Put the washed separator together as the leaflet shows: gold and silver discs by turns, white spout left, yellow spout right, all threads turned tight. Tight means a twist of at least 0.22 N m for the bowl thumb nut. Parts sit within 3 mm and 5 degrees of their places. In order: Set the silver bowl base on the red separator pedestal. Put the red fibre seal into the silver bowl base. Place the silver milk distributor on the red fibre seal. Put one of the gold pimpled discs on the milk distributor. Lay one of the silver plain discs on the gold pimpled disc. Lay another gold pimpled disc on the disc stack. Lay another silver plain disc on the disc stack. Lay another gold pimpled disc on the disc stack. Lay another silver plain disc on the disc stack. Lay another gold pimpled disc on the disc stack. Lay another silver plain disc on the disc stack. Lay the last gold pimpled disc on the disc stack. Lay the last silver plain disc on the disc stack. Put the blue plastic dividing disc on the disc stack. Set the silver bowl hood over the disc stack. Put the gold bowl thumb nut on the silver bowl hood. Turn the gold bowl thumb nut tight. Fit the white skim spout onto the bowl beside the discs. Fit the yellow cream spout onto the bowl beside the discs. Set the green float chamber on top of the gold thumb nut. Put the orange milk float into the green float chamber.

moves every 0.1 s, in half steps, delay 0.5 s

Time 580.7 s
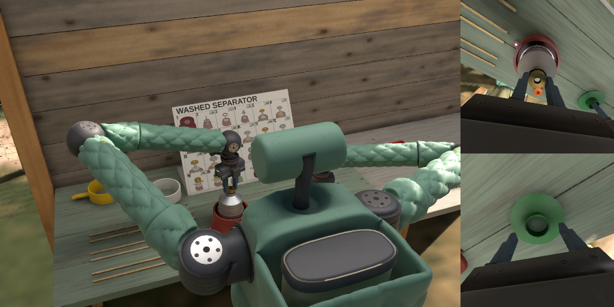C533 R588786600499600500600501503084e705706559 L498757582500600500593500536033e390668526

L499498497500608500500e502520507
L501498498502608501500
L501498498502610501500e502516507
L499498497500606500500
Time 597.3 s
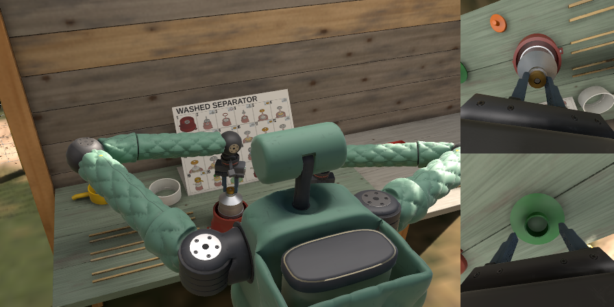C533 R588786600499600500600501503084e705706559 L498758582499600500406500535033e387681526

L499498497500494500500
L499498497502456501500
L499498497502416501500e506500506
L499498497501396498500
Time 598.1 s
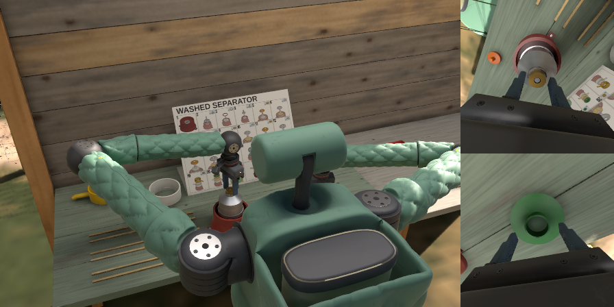C533 R588786600499600500600501503084e705706559 L498758582499600500419499558046e387682526

L499496497500392500500e508496507
L499498496500392500500
L499498497502394501500e505490504
L499498497502392501500
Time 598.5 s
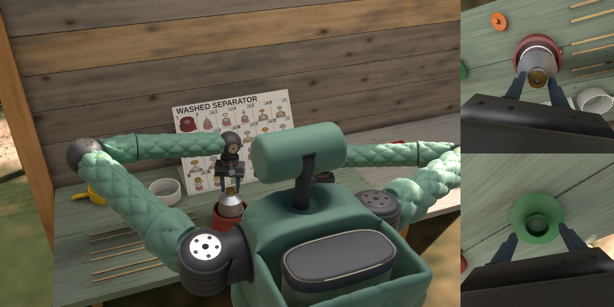C533 R588786600499600500600501503084e705706559 L498758582500600500400500493046e387680526

L501496498500392500500e508492507
L499498497501394498500
L499498497500394500500e508494507
L499498496500394500500
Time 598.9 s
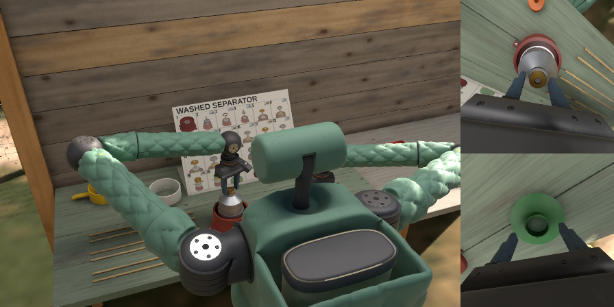C533 R588786600499600500600501503084e705706559 L498758582500600500435500424046e388678526

L501496498500392500500e508492507
L499496497501392498500
L499496497500390500500e507490505
L497498497500392500500
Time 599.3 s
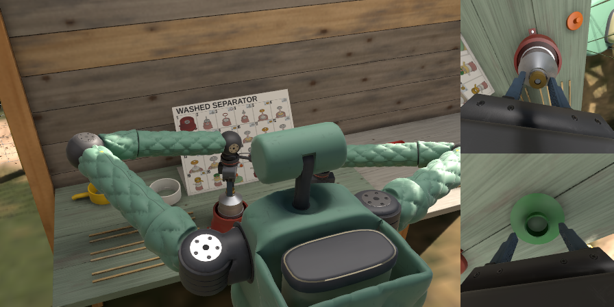C533 R588786600499600500600501503084e705706559 L498758582499600500518500402046e388675526

L499498497502392501500e507488505
L499498497502392501500
L501496498500392500500e508490507
L499498497501394498500
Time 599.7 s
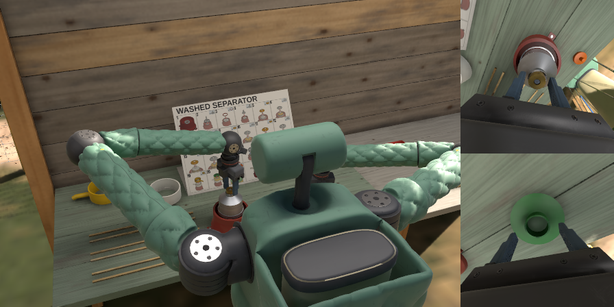C533 R588786600499600500600501503084e705706559 L498758582500600500577500436046e389672526

L499496497501392498500e509492505
L497498497500390500500
L499496497500392500500e511488506
L499498497502392501500
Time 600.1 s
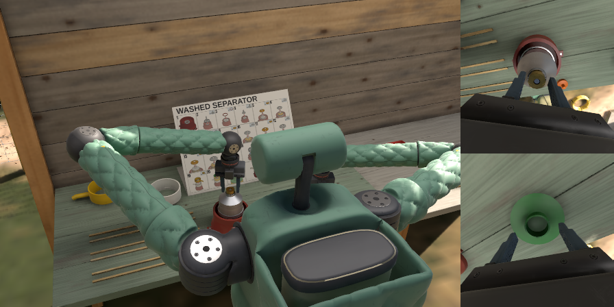C533 R588786600499600500600501503084e705706559 L498758582499600500599501510046e390669526

L499496497502400501500e511488506
L499496496501436498500
hold
L499498497500498500500
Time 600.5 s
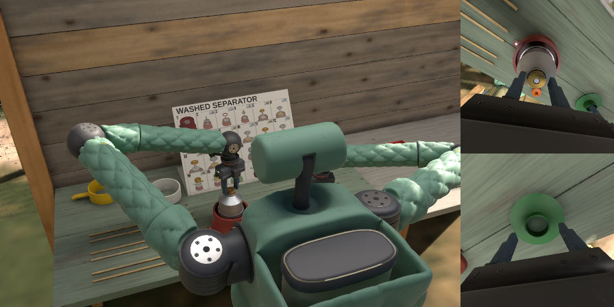C533 R588786600499600500600500503084e705706559 L498758582499600500554501584046e391666526

L499498497500500500478
L501498498
hold
hold
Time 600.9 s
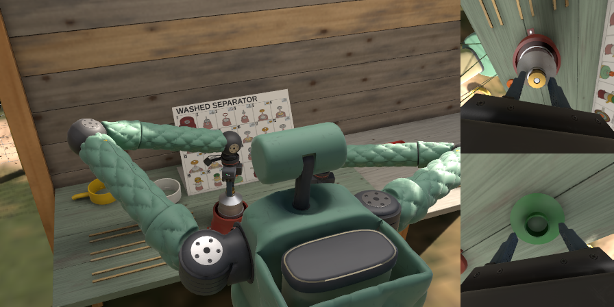C533 R588786600499600500600501503084e705706559 L498758582500600500509500600046e392664525

hold
hold
hold
hold
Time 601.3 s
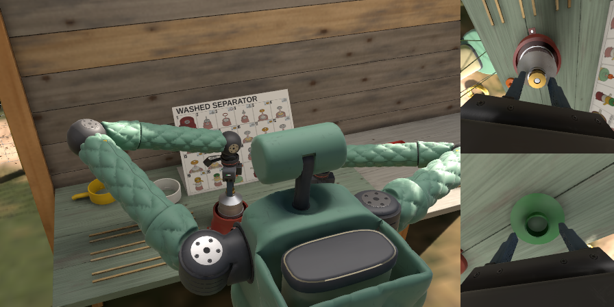C533 R588786600499600500600501503084e705706559 L498758582500600500508500600033e392664526

L499498497500542500500
L499498497500586500500e501520509
L499498497500604500500
L499498497500604500500e501522509
L499498497500604500500
L498498499500604500500e498518506
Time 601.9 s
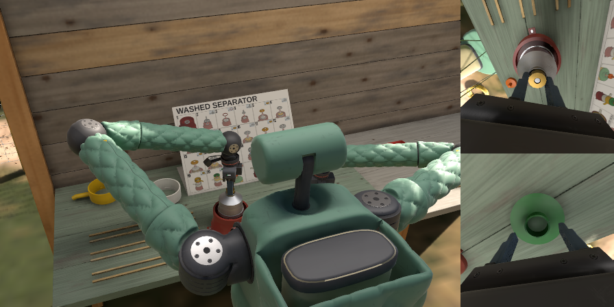C533 R588786600499600500600501503084e705706559 L498758582500600500519500598033e391664526

L498498499500604500500
L499498497502604501500
L499498497502602501500e500520506
L499498497500604500500
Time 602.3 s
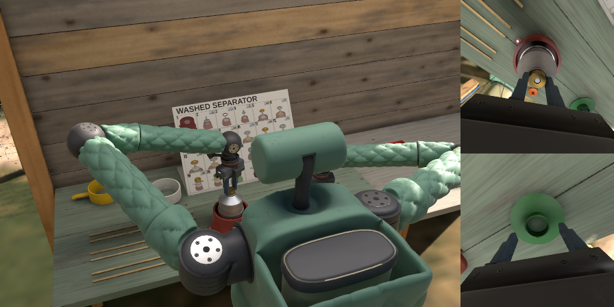C533 R588786600499600500600501503084e705706559 L498758582500600500587500549033e390668526

L500498500500604500500e500516506
L501498498500604500500
L501498498502602501500e502516507
L499498497502604501500
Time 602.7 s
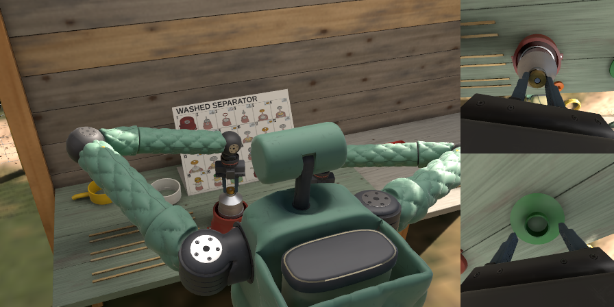C533 R588786600499600500600501503084e705706559 L498758581500600500599500485033e389671526

L498498499500604500500e502518507
L498498499500604500500
L499498497502604501500e504516508
L499498497502602501500
